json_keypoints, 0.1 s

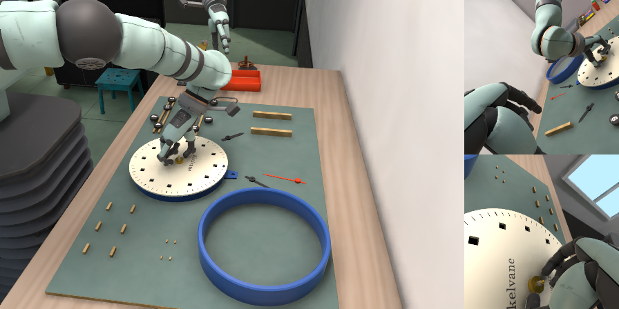R 443 4 32, -2 0 -100, -65 -76 2, 16, tips 14 20 90, 14 59 91, 5 36 62. L 491 310 171, 15 -27 -95, -45 84 -31, 48, tips 13 2 104, 13 -80 105, 5 -36 62. Base. Camera 622 -597 520, -8 79 -60, 99 12 3
{"right": {"points": [445.4, 4.7, 152.4, 454.6, 17.7, 32.2, 431.7, -9.4, 32.7], "thumb": [14.2, 19.6, 90.4], "index": [14.0, 59.2, 91.2], "middle": [5.5, 36.3, 61.9]}, "left": {"points": [473.2, 342.5, 285.4, 476.1, 338.6, 160.9, 506.2, 281.7, 181.7], "thumb": [13.2, 1.9, 104.2], "index": [12.7, -80.5, 104.7], "middle": [5.1, -36.2, 62.3]}, "base": [0.0, 0.0, 0.000]}

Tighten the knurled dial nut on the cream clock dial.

{"right": {"points": [444.3, 4.3, 152.9, 449.0, 19.5, 32.6, 440.2, -15.2, 33.3], "thumb": [14.7, 19.8, 89.9], "index": [14.2, 59.6, 91.0], "middle": [5.5, 37.1, 61.8]}, "left": {"points": [473.3, 342.4, 285.5, 476.2, 338.4, 160.9, 506.4, 281.6, 181.7], "thumb": [13.1, 1.8, 104.2], "index": [13.2, -80.6, 104.4], "middle": [5.1, -36.4, 62.0]}, "base": [-0.1, -0.1, 0.000]}
